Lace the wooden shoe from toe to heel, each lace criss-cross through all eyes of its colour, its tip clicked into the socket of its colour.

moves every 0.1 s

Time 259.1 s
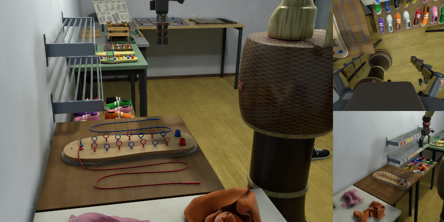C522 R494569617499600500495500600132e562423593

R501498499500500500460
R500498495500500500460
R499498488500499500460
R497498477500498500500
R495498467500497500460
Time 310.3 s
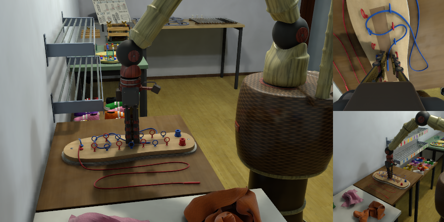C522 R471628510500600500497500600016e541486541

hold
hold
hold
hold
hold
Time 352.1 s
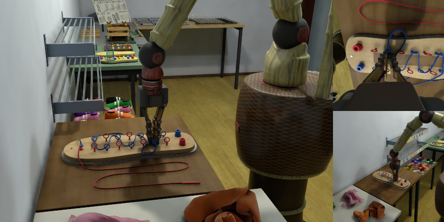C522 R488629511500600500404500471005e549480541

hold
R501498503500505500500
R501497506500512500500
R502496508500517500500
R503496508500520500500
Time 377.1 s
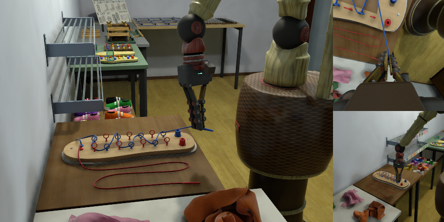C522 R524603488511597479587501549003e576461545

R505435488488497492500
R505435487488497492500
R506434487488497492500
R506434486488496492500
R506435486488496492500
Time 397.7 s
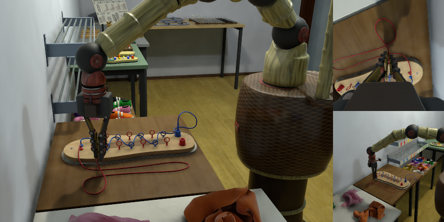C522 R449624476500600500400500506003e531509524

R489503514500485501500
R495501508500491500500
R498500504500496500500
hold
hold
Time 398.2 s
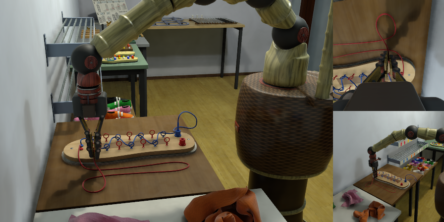C522 R445625480500600500400500491003e529510526

hold
hold
R504496504500501500500
R506495507500502500500
R504495511
R500497514
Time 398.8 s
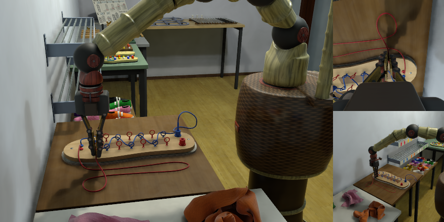C522 R447624482500600500400500493003e530508527

R496499516
R495500517
R495500516
R497499514
R499498508
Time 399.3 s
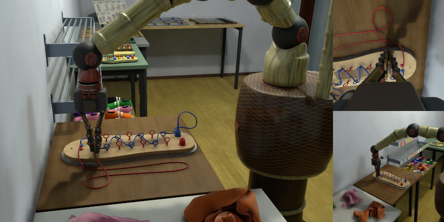C522 R444625489500600500400500493003e529508531

hold
R501498501
hold
hold
R501498501500500500522
hold
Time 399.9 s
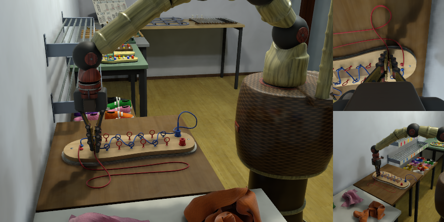C522 R444625490500600500400500493003e529508531

hold
hold
hold
hold
hold
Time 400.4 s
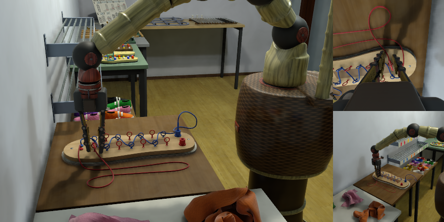C522 R444625490500600500400500493025e529508531

hold
R501497502500498500500
R500495503500493500500
R499494506500492500500
R498495510500493500500
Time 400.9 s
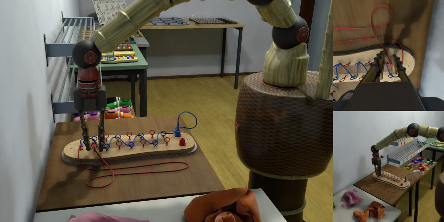C522 R443624491500600500401500485025e529507531

R497497517
R496498525
R496498527
R497498523
R499498515
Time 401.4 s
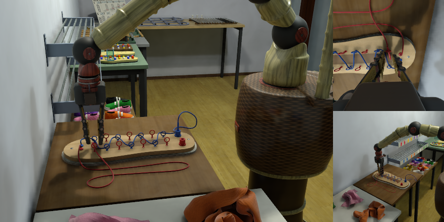C522 R441624502500600500402500483025e528505537

hold
hold
hold
hold
hold
R499498501499495500488
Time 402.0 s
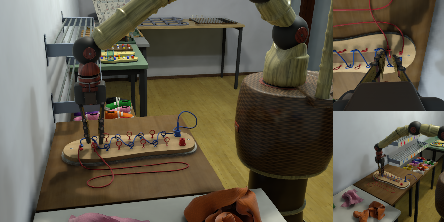C522 R441624502500600501402500483025e528505537

R498499500499490500500
R497500499500487501500
R498502499500487501500
R499503500500490500500
R500505501500494500500
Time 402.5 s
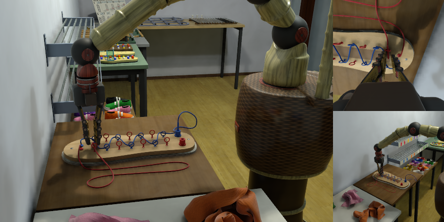C522 R440625502500600500406500465013e527507537

R501507501
R501507500
R502504501
R501500501
hold
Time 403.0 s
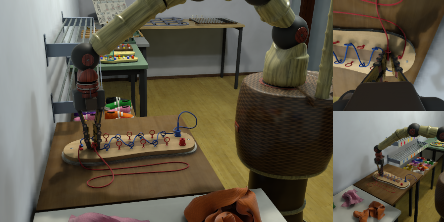C522 R440628502500600500407500463013e526508537

hold
R501499501499500500487
hold
R501498501500500500500
hold
hold
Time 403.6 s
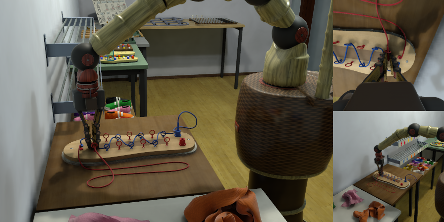C522 R440629502500600500407500463005e526509537

hold
hold
hold
R502497502
R501492504500503500500
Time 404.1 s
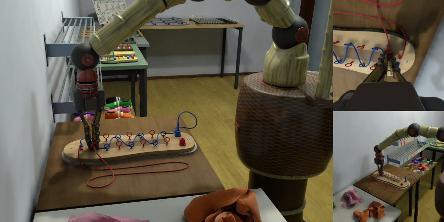C522 R440628502500600500407500463005e526508537

R501487506500506500500
R500481508500508500500
R501479510500509500500
R500479512499509500500
R501484515499508500500
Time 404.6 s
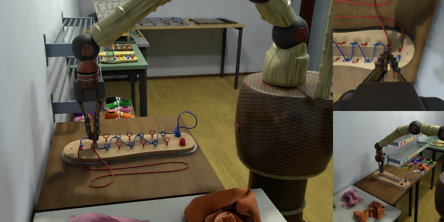C522 R440621505500600500403500475005e528503539

R504492523500508500500
R507497531500509500500
R508500537500511500500
R507502538500512500500
R504508539500514500500
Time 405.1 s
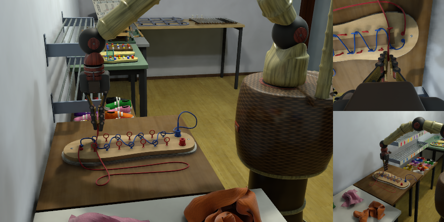C522 R442620520500600500400500492005e529498547

R502515540500516500500
R505518544501519500500
R509515546501520500500
R515510548500521500500
R519507548500521500500
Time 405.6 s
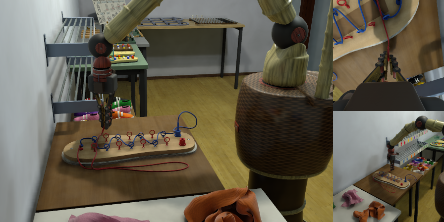C522 R446629542500600500403500524005e529497557

R519505544501519500500
R516505538501516500500
R512505528501512500500
R508505519500509500500
R505505509
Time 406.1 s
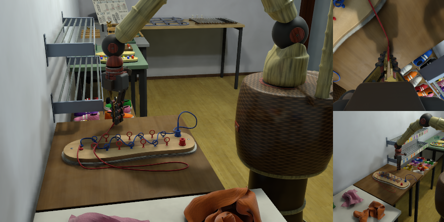C522 R453632558499600500412500548005e532493566

R503507503500502500500
R502505500
hold
Re498511498
hold
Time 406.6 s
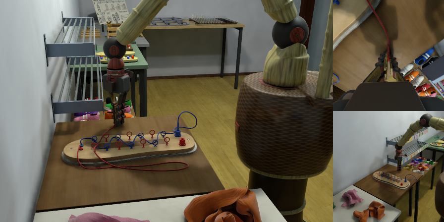C522 R453634559499600500413500550005e532495566

hold
hold
R501499500500500499520
hold
hold
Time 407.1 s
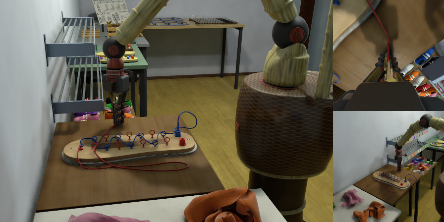C522 R453634559500600499413500550006e532495566

hold
hold
hold
R501498501
hold
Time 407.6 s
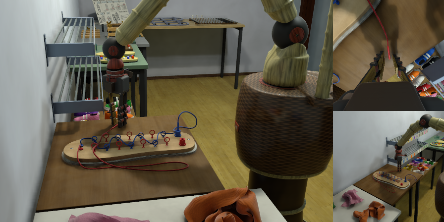C522 R453634559500600500413500550026e532495566

R499497498
R497495493
R493494486
R489496479
R487497478
